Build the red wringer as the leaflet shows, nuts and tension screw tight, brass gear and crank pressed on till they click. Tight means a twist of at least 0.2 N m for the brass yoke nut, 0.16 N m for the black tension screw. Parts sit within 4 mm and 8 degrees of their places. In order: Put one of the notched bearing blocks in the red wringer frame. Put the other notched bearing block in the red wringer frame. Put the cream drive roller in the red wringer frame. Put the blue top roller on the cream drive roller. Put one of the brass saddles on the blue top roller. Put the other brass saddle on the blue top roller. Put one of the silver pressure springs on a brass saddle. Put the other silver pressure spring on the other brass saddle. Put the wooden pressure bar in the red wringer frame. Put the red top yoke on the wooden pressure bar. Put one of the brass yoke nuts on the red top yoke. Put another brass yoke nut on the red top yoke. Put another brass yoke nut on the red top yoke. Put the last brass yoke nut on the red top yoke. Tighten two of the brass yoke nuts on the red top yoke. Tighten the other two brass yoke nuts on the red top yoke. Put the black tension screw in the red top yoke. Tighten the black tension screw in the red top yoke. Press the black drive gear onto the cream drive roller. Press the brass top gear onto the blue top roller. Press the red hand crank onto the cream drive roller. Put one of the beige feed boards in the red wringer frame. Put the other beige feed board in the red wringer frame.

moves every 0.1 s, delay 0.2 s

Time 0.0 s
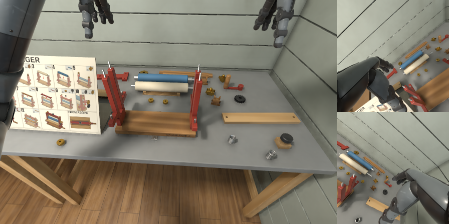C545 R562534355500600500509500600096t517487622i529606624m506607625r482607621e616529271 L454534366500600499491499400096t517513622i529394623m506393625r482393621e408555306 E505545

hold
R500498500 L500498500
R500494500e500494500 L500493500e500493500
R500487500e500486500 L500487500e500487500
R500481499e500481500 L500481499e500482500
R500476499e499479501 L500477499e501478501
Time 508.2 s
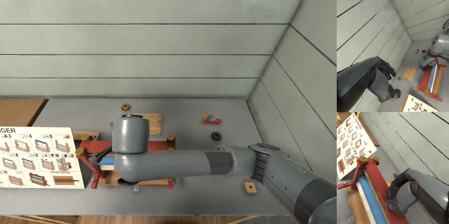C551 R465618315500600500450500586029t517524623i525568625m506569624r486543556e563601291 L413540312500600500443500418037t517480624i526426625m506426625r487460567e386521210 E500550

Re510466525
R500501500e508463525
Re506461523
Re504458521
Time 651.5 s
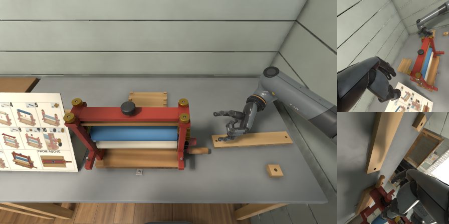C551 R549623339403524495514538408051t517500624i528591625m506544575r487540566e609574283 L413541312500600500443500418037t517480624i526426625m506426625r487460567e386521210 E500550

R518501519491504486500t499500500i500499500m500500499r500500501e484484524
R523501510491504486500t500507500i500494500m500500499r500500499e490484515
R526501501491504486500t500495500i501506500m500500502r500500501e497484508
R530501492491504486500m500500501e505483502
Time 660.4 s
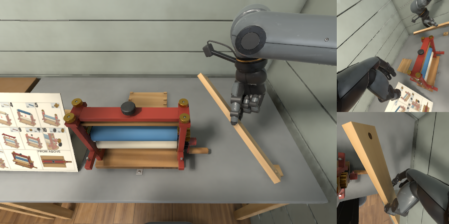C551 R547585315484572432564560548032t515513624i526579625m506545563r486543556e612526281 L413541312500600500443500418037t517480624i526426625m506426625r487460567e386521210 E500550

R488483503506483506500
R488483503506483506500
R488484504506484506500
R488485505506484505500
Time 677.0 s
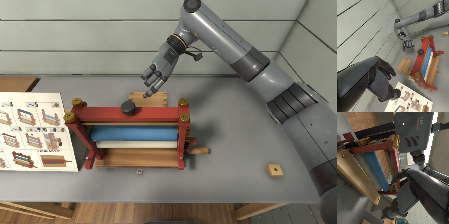C551 R485584350431572502485488402048t516502624i528590625m506544575r487540567e574567309 L413541312500600500443500418037t517480624i526426625m506426625r487460567e386521210 E500550

R531467486500509500500e536488484
R526472489500508500500e528491485
R521477491500507500500e522491487
R515483494500505500500
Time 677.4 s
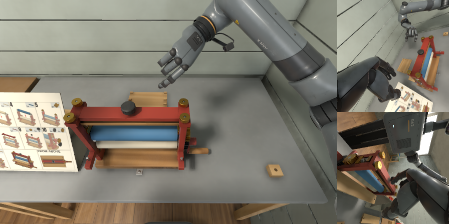C551 R501568344433572515468490406049t516502624i528590625m506544575r487540567e596563300 L413541312500600500443500418037t517480624i526426625m506426625r487460567e386521210 E500550

R510488496500503500500
R505495498
hold
R500500500
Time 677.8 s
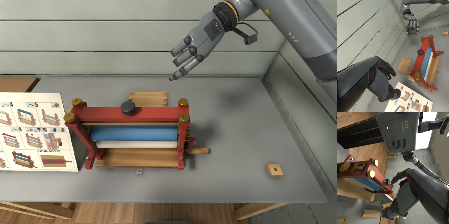C551 R507561341434572520461490409049t516502624i528590625m506544575r487540567e601560297 L413541312500600500443500418037t517480624i526426625m506426625r487460567e386521210 E500550

hold
hold
Re506484498
Re510470496
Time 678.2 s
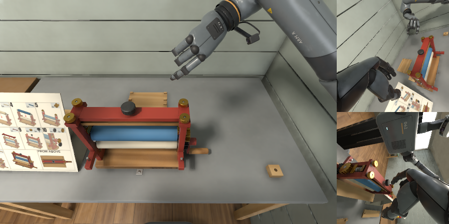C551 R507561341434573520461490409049t516502624i528590625m506544575r487540567e601560297 L413541312500600500443500418037t517480624i526426625m506426625r487460567e386521210 E500550

Re510467495
Re507467495 Le499503501
Re505469495
Re502468496
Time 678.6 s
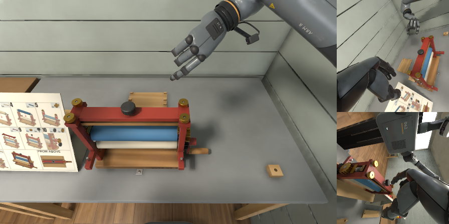C551 R507561341434573520461490409049t516502624i528590625m506544575r487540567e604550295 L413540312500600500443500418037t517480624i526426625m506426625r487460567e386521210 E500550

Re501468494
R500499500e499471495
Re497476497
Re498483497
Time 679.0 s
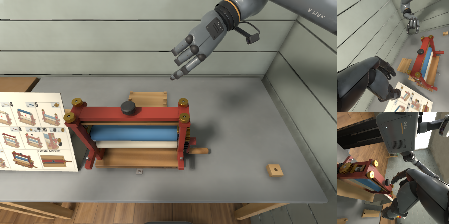C551 R507561341434572520461489409049t516502624i528590625m506544575r487540567e605536293 L413541312500600500443500418037t517480624i526426625m506426625r487460567e386522210 E500550

R501500500
hold
hold
hold
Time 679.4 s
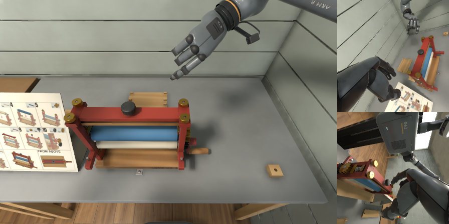C551 R508561341434572520461489409049t516502624i528590625m506544575r487540567e605529292 L413541312500600500443500418037t517480624i526426625m506426625r487460567e386522210 E500550

hold
B500500504
B500500511
B500500520
L499500499 B500500528
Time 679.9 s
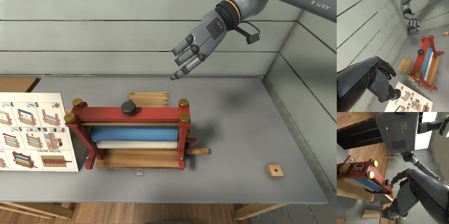C551 R508561341434573520461489409049t516502624i528590625m506544575r487540567e605529291 L413541312500600500443500418037t517480624i526426625m506426625r487460567e385522211 E500550

R498500500 B500500535
B500500541
B500500546
B500500552
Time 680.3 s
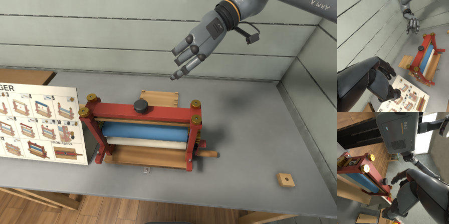C551 R507561341434572520461489409049t516502624i528590625m506544575r487540567e606529290 L413541311500600500443500418037t517480624i526426625m506426625r487460567e386522212 E500550

L499500499 B500500558
R499499499 B500500563
B500500568
B500500572
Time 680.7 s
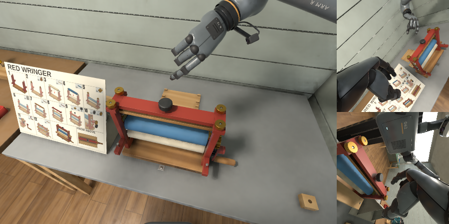C551 R507561341434573520461489409049t516502624i528590625m506544575r487540567e606529289 L413541311500600500443500418037t517480624i526426625m506426625r487460567e385522213 E500550

B500500576
R500500500 B500500578
B500500581
B500500582
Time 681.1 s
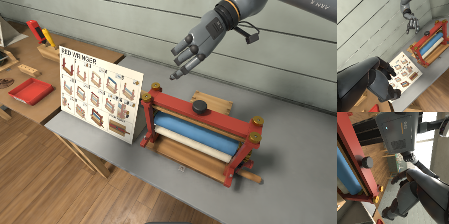C551 R507561341434573520461489409049t516502624i528590625m506544575r487540567e605529292 L413541311500600500443500418037t517480624i526426625m506426625r487460567e386522210 E500550

B500500584
B500500584
B500500583
B500500581
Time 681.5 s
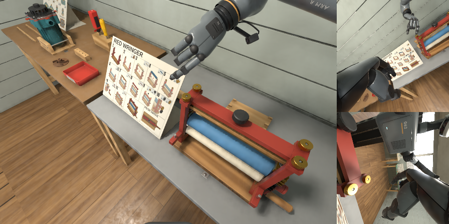C551 R507561341434573520461489409049t516502624i528590625m506544575r487540567e607529288 L413541311500600500443500418037t517480624i526426625m506426625r487460567e386522213 E500550

B500500580
B500500578
B500500575
B500500570
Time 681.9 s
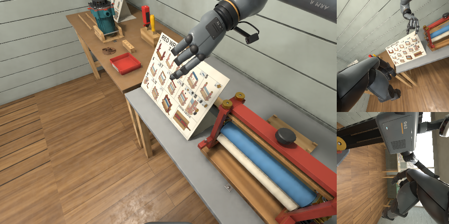C551 R507561341434573520461489409049t516502624i528590625m506544575r487540567e605529292 L413541311500600500443500418037t517480624i526426625m506426625r487460567e386522210 E500550

B500500566
B500500561
B500500555
B500500549
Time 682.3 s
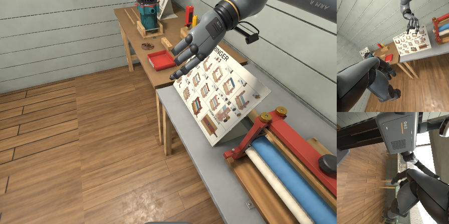C551 R507561341434573520461489409049t516502624i528590625m506544575r487540567e605529292 L413541311500600500443500418037t517480624i526426625m506426625r487460567e386522210 E500550

B500500543
B500500537
R501500500 L501499501 B500500530
B500500522
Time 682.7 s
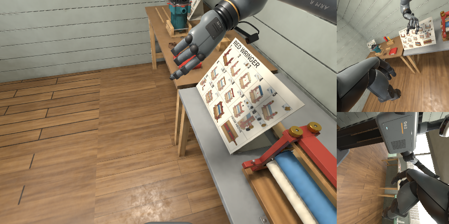C551 R507561341434573520461489409049t516502624i528590625m506544575r487540567e605529292 L413541311500600500443500418037t517480624i526426625m506426625r487460567e386522210 E500550

L501500500 B500500515
R502500500 L502500500 B500500508
B503500502
B511500499
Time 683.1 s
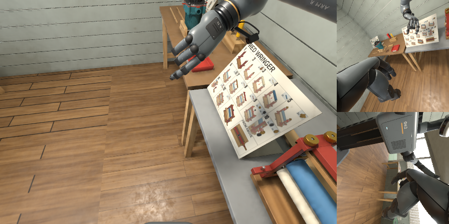C551 R507561341434573520461489409049t516502624i528590625m506544575r487540567e605529292 L413541312500600500443500418037t517480624i526426625m506426625r487460567e386522210 E500550

B522500499
R500502504500500500500 B533500499
L499502506 B543500499
B552500499
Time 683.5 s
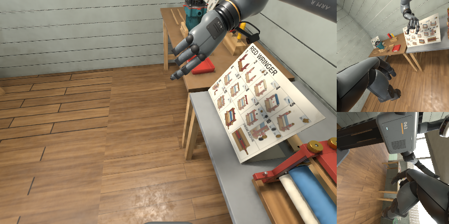C550 R507561342434572520461490409049t516502624i528590625m506544575r487540567e605529291 L413540312500600501443501418037t517480624i526426625m506426625r487460567e386522210 E500551

B558500499
R500500501 B562500499
B565500498
B565500498
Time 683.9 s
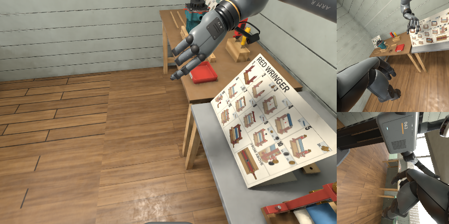C550 R507561341434572520461490409049t516502624i528590625m506544575r487540567e605529292 L413541312500600500443500418037t517480624i526426625m506426625r487460567e386522210 E500550

B562500499
B557500499
B550500499
B542500499
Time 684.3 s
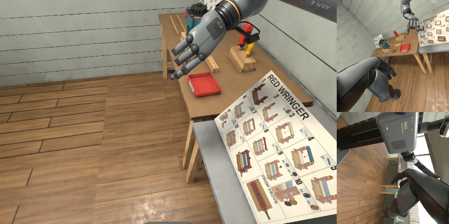C551 R507561341434573520461489409049t516502624i528590625m506544575r487540567e605529291 L413541312500600500443500418037t517480624i526426625m506426625r487460567e386522209 E500550

B532500500
B521500500
B510500500
B503500496
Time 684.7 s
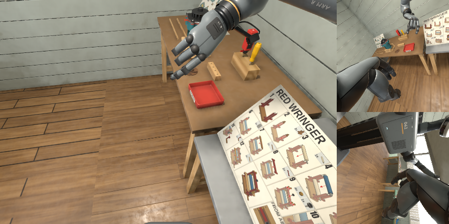C551 R507561341434573520461489409049t516502624i528590625m506544575r487540567e605529291 L413541312500600499443500418037t517480624i526426625m506426625r487460567e386521209 E500550

B501500489
B502500479
L502500502 B504500470
R502501503 B506500461
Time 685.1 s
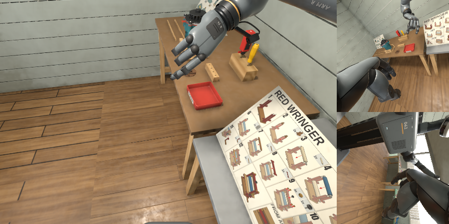C550 R507561341434573520461490408049t516502624i528590625m506544575r487540567e605529293 L413541312500600500443500418037t517480624i526426625m506426625r487460567e386522211 E500550

B508499453
L501500500 B509499446
R501500499 L501500500 B509499440
B510499435
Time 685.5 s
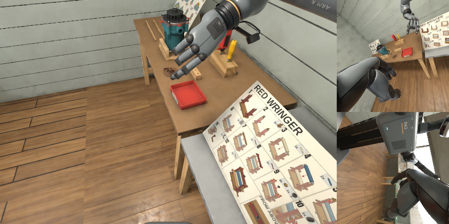C551 R508561341434573520461490409049t516502624i528590625m506544575r487540567e605529292 L413541312500600500443500418037t517480624i526426625m506426625r487460567e386522210 E500550

R501500500 B511499430
B512499426
R501500500 B512499422
B513499420
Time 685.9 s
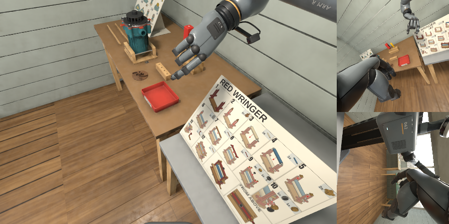C551 R508561341434573520461490409049t516502624i528590625m506544575r487540567e603529294 L414541312500600500443500418037t517480624i526426625m506426625r487460567e386522207 E500550

B513499420
L501499500 B513499420
B512499421
B512499423
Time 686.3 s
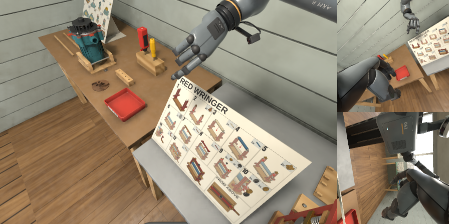C551 R508561341434572520461490409049t516502624i528590625m506544575r487540567e605529291 L414541312500600500443500418037t517480624i526426625m506426625r487460567e386522210 E500550

B512499427
L500500499 B511499432
B510499437
B509499443
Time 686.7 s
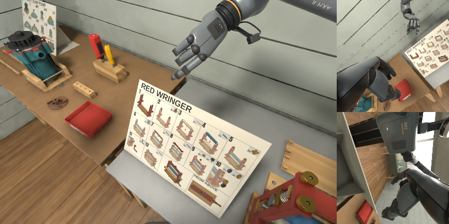C551 R508561341434572520461490409049t516502624i528590625m506544575r487540567e605529291 L414541312500600500443500418037t517480624i526426625m506426625r487460567e385521210 E500550

B508499450
B507499458
B505499466
R499500500 L499500499 B504499474
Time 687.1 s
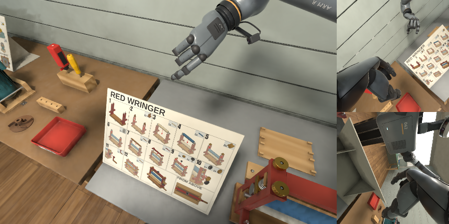C551 R508561341434572520461490409049t516502624i528590625m506544575r487540567e605529291 L414541312500600500443500418037t517480624i526426625m506426625r487460567e385521210 E500550

B503499483
R498499499 L498500498 B501499492
hold
hold
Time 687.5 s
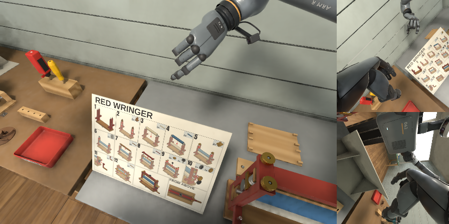C551 R507561341434572520461490409049t516502624i528590625m506544575r487540567e605529291 L413541312500600500443500418037t517480624i526426625m506426625r487460567e385522210 E500550

hold
hold
R501501501
hold
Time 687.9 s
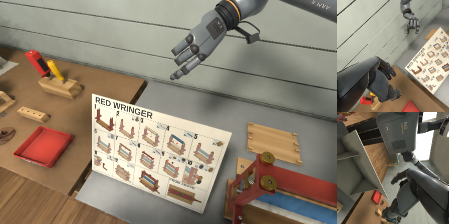C551 R507561341434572520461490409049t516502624i528590625m506544575r487540567e605529292 L413541312500600500443500418037t517480624i526426625m506426625r487460567e386522210 E500550

hold
R500507501e500506502 B500500500
R500516502e501516504
R499526504e501523505
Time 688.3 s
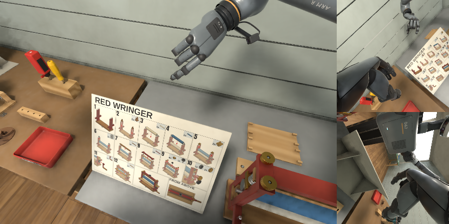C551 R507561341434572520461490409049t516502624i528590625m506544575r487540567e605529292 L413541312500600500443500418037t517480624i526426625m506426625r487460567e386522210 E500550

R499533505e500529506
R499540506e499532506
R499547506500499500500e497527505
R499550507e496522506
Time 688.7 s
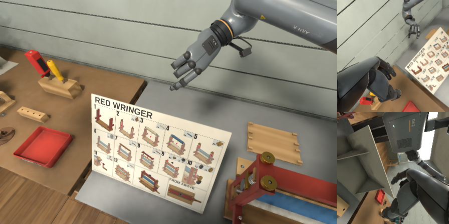C551 R507576344434572520461490408049t516502624i528590625m506544575r487540567e605542294 L413541312500600500443500418037t517480624i526426625m506426625r487460567e386522210 E500550

R499551508e493520506
R498551507
R499551506500500499500
R499550505
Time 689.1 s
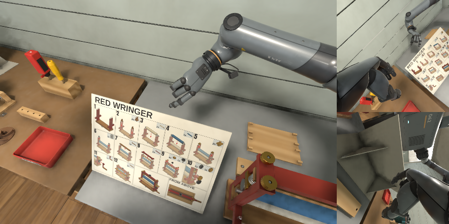C551 R506598347434572519462489408049t516502624i528590625m506544575r487540567e602552297 L413540312500600500443500418037t517480624i526426625m506426625r487460567e386522210 E500550

R500548503e491521503
R500541501e492514503
R500534500
R500525500
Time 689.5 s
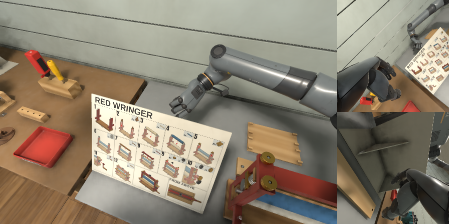C551 R506620349434573519462489408049t516502624i528590625m506544575r487540567e598562299 L413541312500600500443500418037t517480624i526426625m506426625r487460567e386522210 E500550

R500517500
R501508500
R500503499
hold
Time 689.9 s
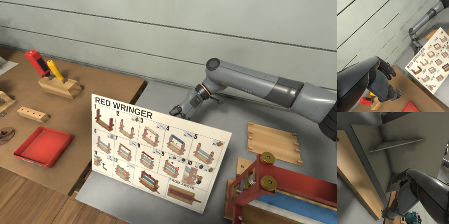C551 R506628349434573519462489408049t516502624i528590625m506544575r487540567e596566299 L413541312500600500443500418037t517480624i526426625m506426625r487460567e386522210 E500550

hold
R500499500
Re498488505
R500499500500499500500e496479508
Re495478508
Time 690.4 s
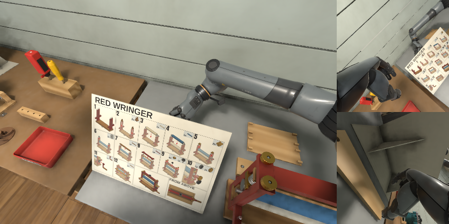C551 R506628349434573519462489408049t516502624i528590625m506544575r487540567e596564300 L413541312500600500443500418037t517480624i526426625m506426625r487460567e386522210 E500550

Re495478507
Re492478508
Re493484506
hold
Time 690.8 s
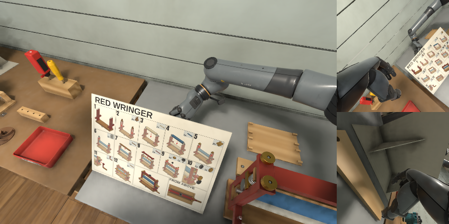C551 R506628349434573519462489408049t516502624i528590625m506544575r487540567e594556302 L413541312500600500443500418037t517480624i526426625m506426625r487460567e386522210 E500550

hold
hold
hold
R501506499
R502514497e502515497
